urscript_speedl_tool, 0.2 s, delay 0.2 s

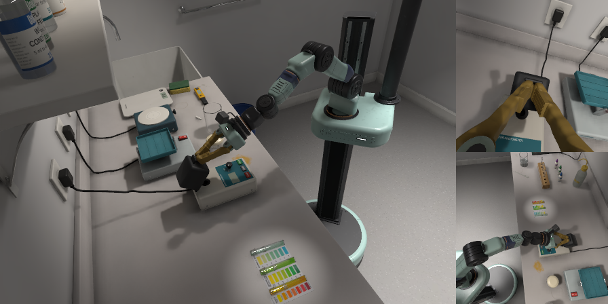R -132 547 637, -85 43 -31, -35 0 94, 0. Camera 704, -7 64 76, 99 11 0

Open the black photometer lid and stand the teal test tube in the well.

speedl(in_tool([0.034, 0.003, 0.107, 0.00, 0.49, 0.00]), a=5)
rq_move(254)
